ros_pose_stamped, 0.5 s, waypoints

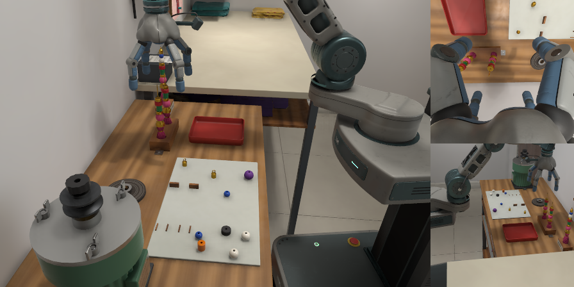R 631 -125 235, -1 2 -100, 82 57 0, 145, tips 0 -82 157, 82 0 158, 0 82 158, -82 0 158. Base. Camera 571 719 555, -8 -84 -53, -100 9 1
pose: {position: {x: 0.6310, y: -0.1252, z: 0.2347}, orientation: {x: -0.465, y: -0.885, z: -0.006, w: 0.011}}
gripper: {position: 0.1446}
thumb: {thumb_x: 0.0000, thumb_y: -0.0816, thumb_z: 0.1573}
index: {index_x: 0.0820, index_y: 0.0000, index_z: 0.1576}
middle: {middle_x: 0.0000, middle_y: 0.0820, middle_z: 0.1576}
ring: {ring_x: -0.0820, ring_y: 0.0000, ring_z: 0.1576}
base: {forward: 0.0000, left: 0.0000, turn_left: 0.000}

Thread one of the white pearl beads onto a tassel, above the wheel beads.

pose: {position: {x: 0.5831, y: -0.0276, z: 0.2055}, orientation: {x: -0.479, y: -0.878, z: -0.006, w: 0.009}}
gripper: {position: 0.1002}
thumb: {thumb_x: 0.0000, thumb_y: -0.0571, thumb_z: 0.1573}
index: {index_x: 0.0598, index_y: 0.0000, index_z: 0.1574}
middle: {middle_x: 0.0000, middle_y: 0.0597, middle_z: 0.1574}
ring: {ring_x: -0.0600, ring_y: 0.0000, ring_z: 0.1575}
